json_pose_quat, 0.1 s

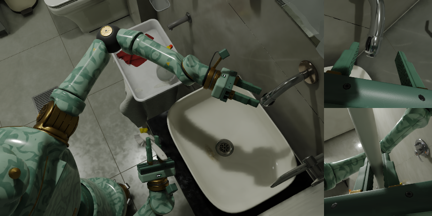R 385 287 283, -32 75 58, 79 55 -27, 16. L 646 481 362, 99 -9 -11, -2 -86 52, 63. Camera 581 25 1206, -20 37 -91, 94 32 -8
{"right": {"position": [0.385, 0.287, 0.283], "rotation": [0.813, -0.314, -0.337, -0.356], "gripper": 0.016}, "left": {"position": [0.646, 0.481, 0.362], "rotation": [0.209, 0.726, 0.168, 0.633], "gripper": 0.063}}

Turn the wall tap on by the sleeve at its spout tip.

{"right": {"position": [0.384, 0.287, 0.283], "rotation": [0.813, -0.314, -0.337, -0.357], "gripper": 0.000}, "left": {"position": [0.674, 0.480, 0.358], "rotation": [0.258, 0.710, 0.145, 0.639], "gripper": 0.059}}
